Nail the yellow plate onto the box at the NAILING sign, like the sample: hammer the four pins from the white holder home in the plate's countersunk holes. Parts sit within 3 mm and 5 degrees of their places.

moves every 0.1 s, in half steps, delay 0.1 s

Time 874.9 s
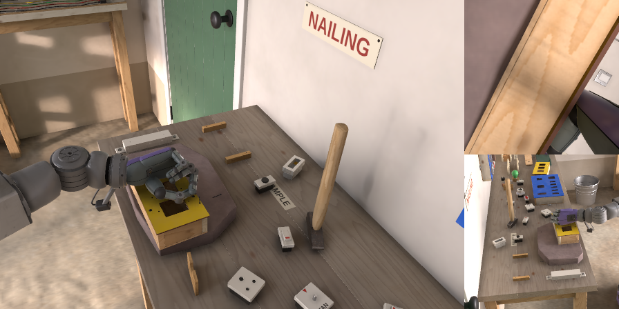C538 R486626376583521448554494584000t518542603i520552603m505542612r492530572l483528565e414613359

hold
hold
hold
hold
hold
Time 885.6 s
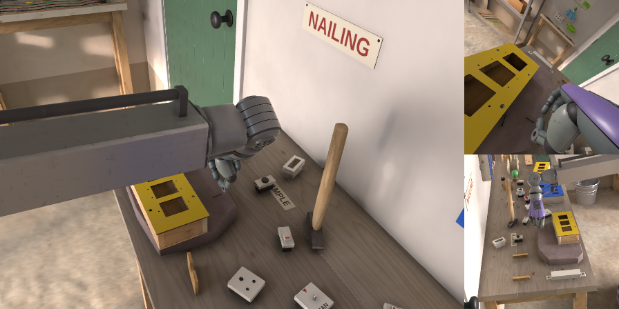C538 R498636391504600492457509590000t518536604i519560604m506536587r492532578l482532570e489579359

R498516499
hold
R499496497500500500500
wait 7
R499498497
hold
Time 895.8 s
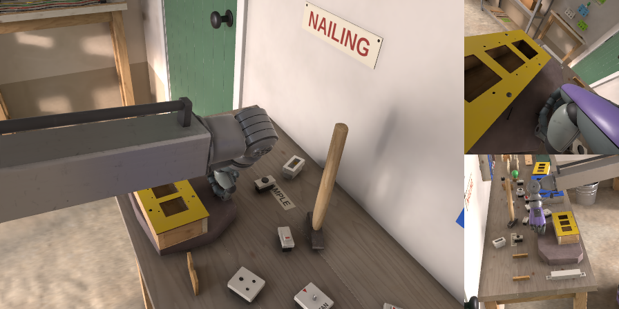C538 R498643391506599488452514587000t517543602i520552602m507534576r492530568l482531561e489586362

hold
hold
Rr500500499
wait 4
Rm500500501r500500501l501501502
Rm499500503r500500502l501501503
Rm499501503l501501504
Rm500501503r500500501
Rm500501502r500500501l500500502
hold
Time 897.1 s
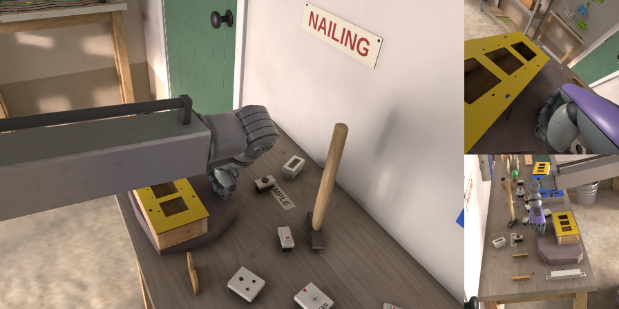C538 R498642391506599487453514587000t517543602i520552602m507534580r492530573l483531565e489585362

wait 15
Ri501496500
hold
hold
Ri500497499
hold
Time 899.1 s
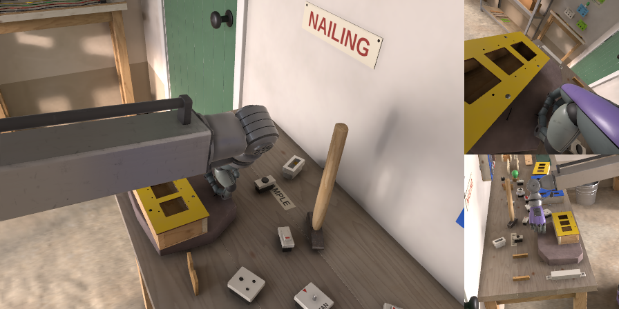C538 R498642391506599487453514587000t517542603i521551603m506534581r492530573l482531565e489585362

hold
hold
hold
hold
R498494499t501499500i499505499m500502506r499501503l500501502
R498490499t501496501i499508500
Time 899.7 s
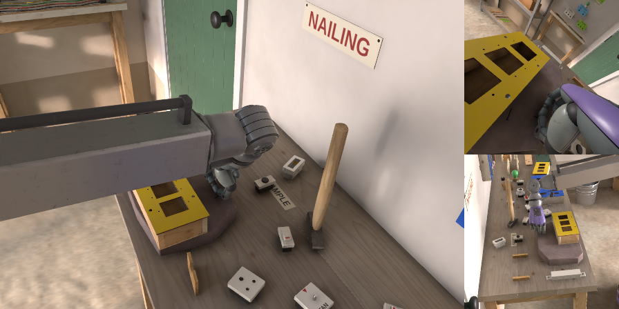C538 R498642391506599487453514587000t517541604i521551604m506534581r492530573l482531565e489585362

R498490499t501494500i499509500r500501503l500501502
R499490497t500496500i498505501r500501502l500501502
Rr500500502l500501502
Rl500500503
Rl500500503
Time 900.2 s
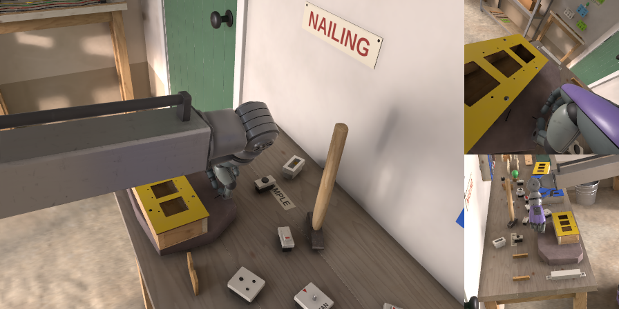C538 R498640391506599487453514587000t518536604i519560604m506536587r491531577l482532568e489584362

Rl500500501
Rl500500501
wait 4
R501502498500496500500
R503506499500492500500
R503508499500490500500
R500506500500490500500
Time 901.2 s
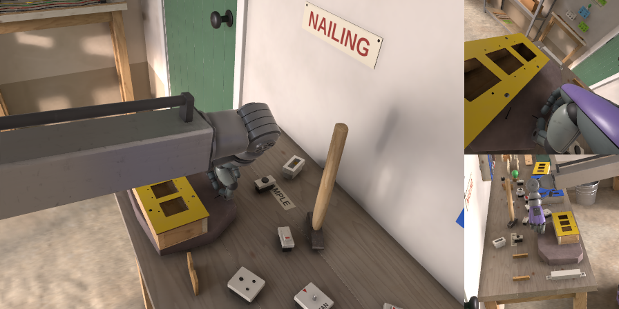C538 R498641391507599488450514585000t518536604i519560604m507536587r491531578l482532570e490584363

R500502500
hold
R499498497
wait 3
R499500497
R499504497
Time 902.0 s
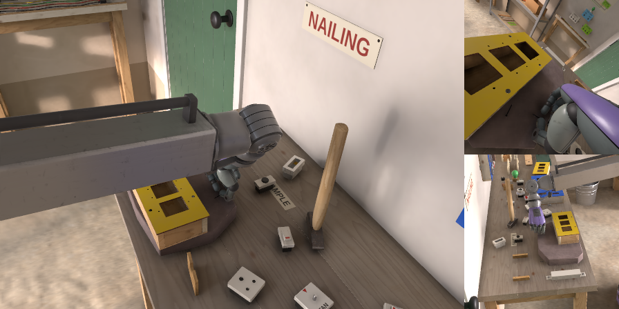C538 R498642392507599488447514583000t518536604i519560604m507536587r491531578l482532570e491585364

R499506497
R498504499
R499504497
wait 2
Ri500502502
hold
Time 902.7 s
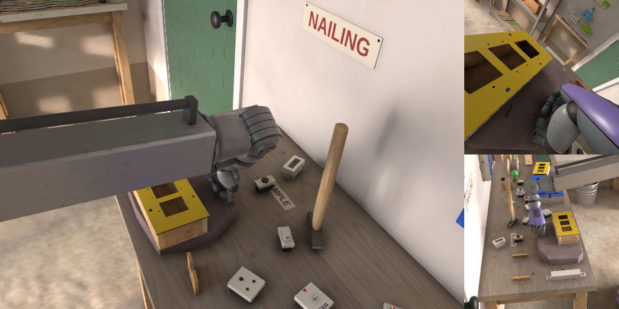C538 R498643392507599488447514584000t518536604i519559603m507536587r491531578l482532570e491586364

Ri499502502
R499500497
Ri499503503
R499502497
hold
R499502497
hold
Ri499504503
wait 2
Rt500501500i500501501
Rt500503499i500498499m500500499r500500498l501500500
R499500497t501506497i501494497m500498496r500499496l501499497
Rt501508495i502492496l502499496
R499500497t501507497i501494497m500498496r500499496
Rt499497503i499504503m500501503r500501502l500501502
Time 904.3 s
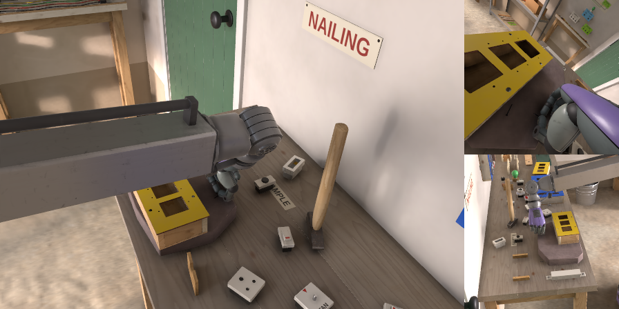C538 R498643392507599488447514583000t518541601i520554601m507535584r491531576l482531568e491586364

R499500497l499501504
R499500497m500501503
Rt500498501m500501502
Ri499504502
Ri499504503
Rt500498501i499505503
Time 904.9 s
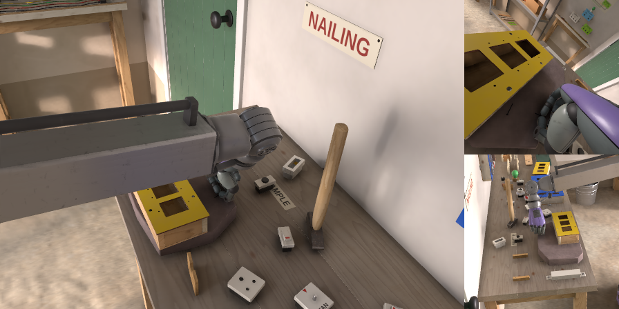C538 R498644391507599488447514583000t517538604i520556602m507536587r491532578l482532570e491587364

hold
Ri499505504
Ri498506504
Rt500501501i499502503
Rt500505500i500497500
R498504499
hold
R499502497
hold
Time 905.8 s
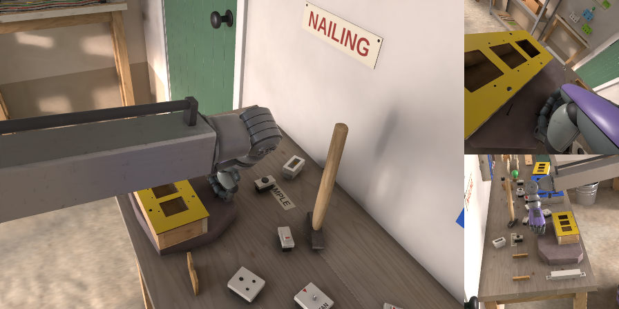C538 R498644391507599488447514584000t517541604i520554602m507536587r491532578l482532570e491587364

hold
Rt500502500
hold
Rt501498500
Rt501501498i501497498m500499498r500499498l501500499
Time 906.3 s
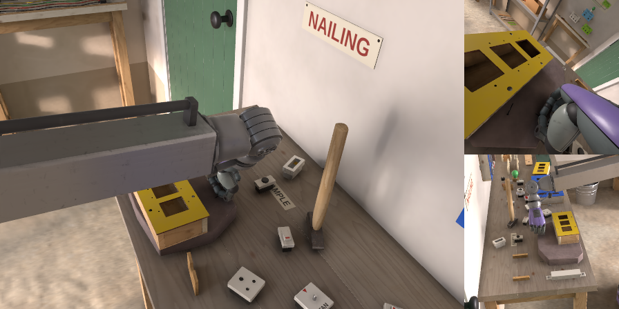C538 R498644391507599488447514584000t517542604i520554602m507536587r491532578l482532570e491587364

Rt501504497i501495497m500498496r500499496l502499496
R499502497t501505497i501495497m500498496
Rt501505498m500498496r500499496l502499496
R498502499m500498496r500499496l502500496
Rm500498496r500499496l501499496
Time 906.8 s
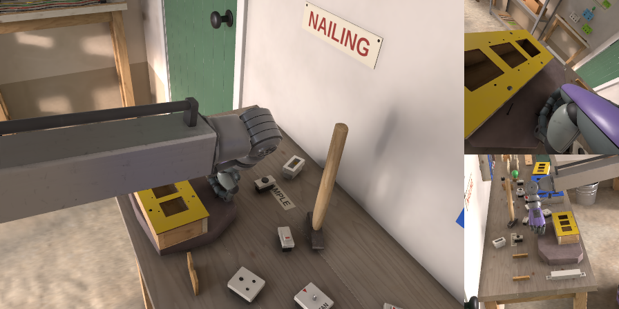C538 R498644391507599488447514583000t517541602i520552601m507534583r492531575l483531566e491587364

Rm500499496r500499496l501499496
Rm500499496r500499496l500500497
Rm500499496r500499496l500500497
Rm500499496r500499496
Rm500499496r500499496l500501498
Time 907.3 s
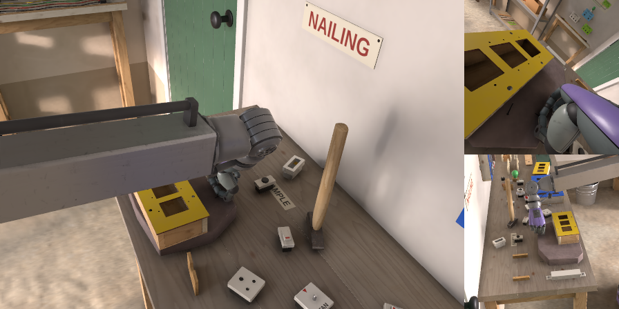C538 R498644391507599488447514584000t517541602i520552601m507532577r492529569l484530560e491587364

Rr500500496
Rm500500497l500501499
Rr500500497
Rm500501498r500500497
Rm500501498
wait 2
R499498497t502509495i502492495m500500501r500501499l501500502
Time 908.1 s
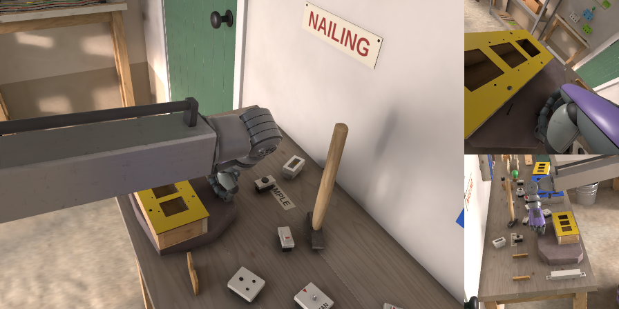C538 R498644391507599488447514584000t517541602i520552601m507532570r492528564l483531557e491587364

R499500497501500498500t503515491i503488491
Rl501500501
R498500499t502513493i502490493
Rt502511493l501500501
Rt501508496i501493496m500501502r499500500l500500502
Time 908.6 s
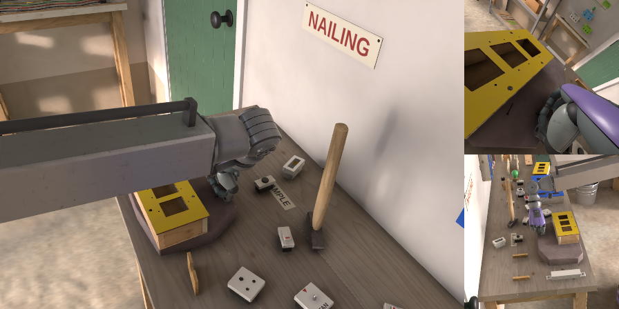C538 R499644391508599488447514584000t518542602i520552601m507532571r492529565l483531557e491587363

Rt501505498i501496498m500501504r499500502l500500504
Rt500502499i500498499m500501506r499500504l500500505
Rm500501506r500501504l500500506
Rm500501505r500501503l500500505
Rt501502500i500498499r500501502l500500504
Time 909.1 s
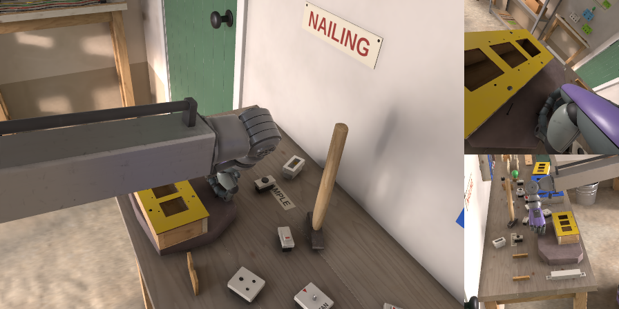C538 R498644392508599488447514584000t517542602i520551601m507534578r492530570l482531562e491587363

R499498497m500501502
R499494497
R499490497
R499488497502498501500
R499488497
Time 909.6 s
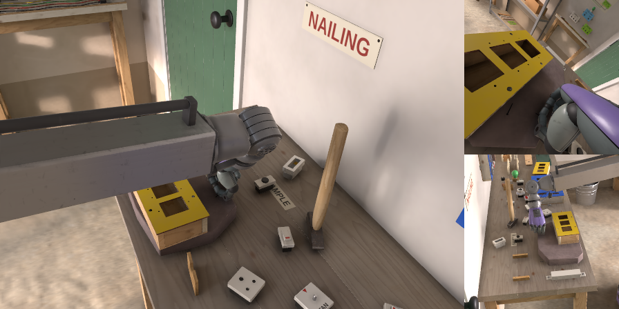C538 R499643391508599488447514584000t518543603i520552602m507535580r492530572l482531565e491586363

hold
R498496499
hold
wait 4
R499492497503508502500
R501484496507516504500
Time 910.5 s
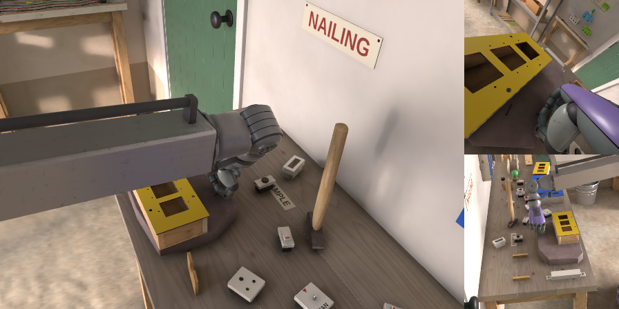C538 R498642392507599489446513583000t518543603i520552602m507535580r492530572l482531565e491585363

R501476496511526505500
R501472496513532506500
R499468494514536504500
R498468492512538503500
R495466489508538498500
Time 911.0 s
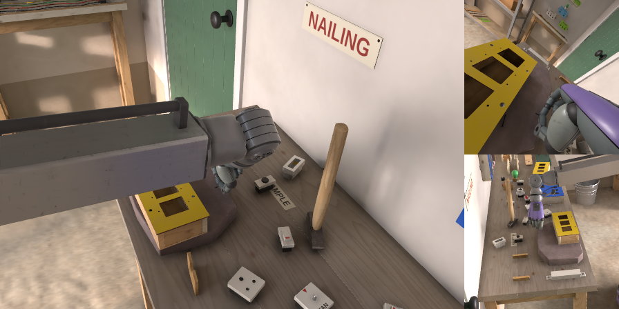C538 R498636391501600497468503595000t518543603i520552602m507535580r492530572l482531565e489583356

R496466488504538493500
R494466487502538489500
R493466486502538489500
R493468486501538491500
R494466484499538490500
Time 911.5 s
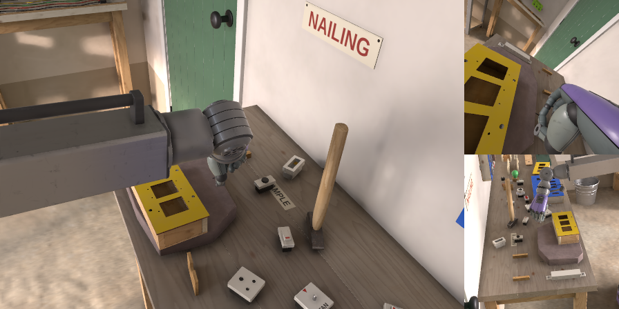C538 R498628389506600499501500600000t518543603i520552602m507535580r492530572l482531565e477576349

R493468486498536484500
R492468487496534481500
R491474489494528477500
R491478492490524472500
R490482493486518467500
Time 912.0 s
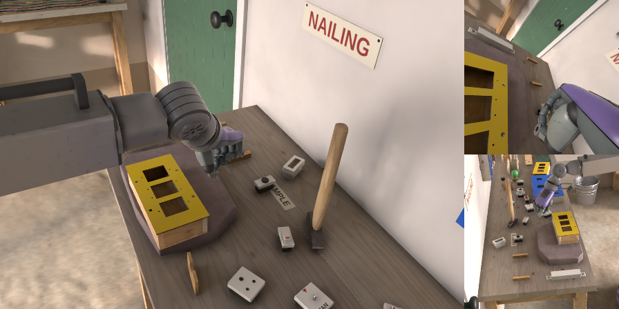C538 R497621385520598493530501596000t518543603i520552602m507535580r492530572l482531565e462570348

R491484496484516466500
R492486497484514466500
R493486496484512466500
R492486497485512464500
R492488495485514464500
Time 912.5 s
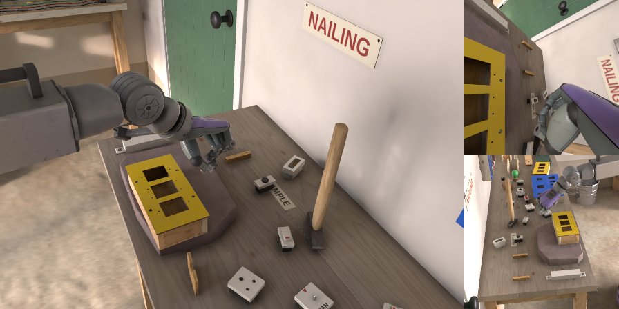C538 R496618384545586476542503591000t518543603i520552602m507535580r492530572l482531565e446570354

R492490495484514466500
R493488496484512466500
R495488497486510470500
R497490498490508479500
R498494496493506488500
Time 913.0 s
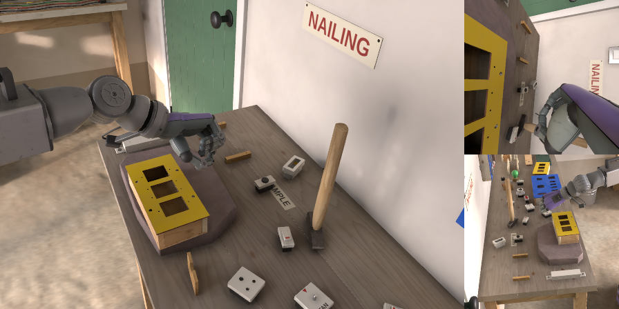C538 R495615383563568462552500585000t518543603i520552602m507535580r492530572l482531565e433575360

hold
hold
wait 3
Re500502500
hold
Re498504499
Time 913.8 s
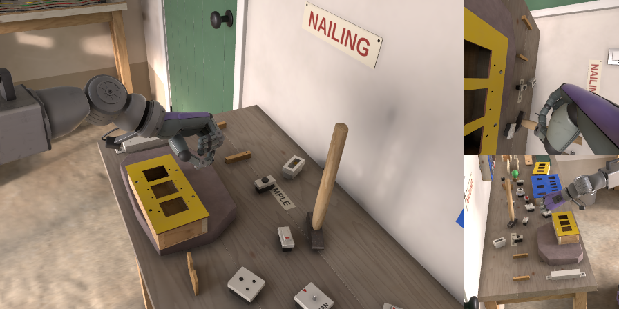C538 R495614383564565459554500584000t518543603i520552602m507535580r492530572l482531565e432576361

Re500502500
R499498497e499506497
Re500504500
Re500504500
Re500506500
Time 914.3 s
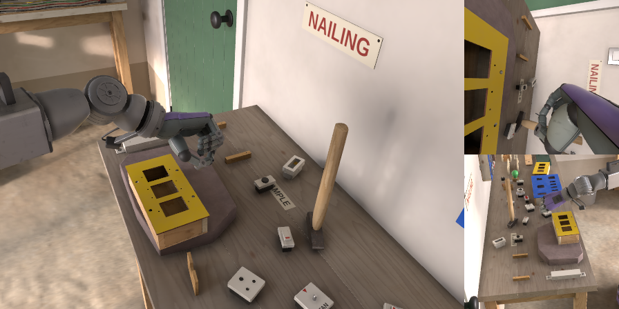C538 R495614383564565459554500584000t518543603i520552602m507535580r492530572l482531565e432577361

Re500506500
Re500508500
Re500506500
Re500506500
Re500506500
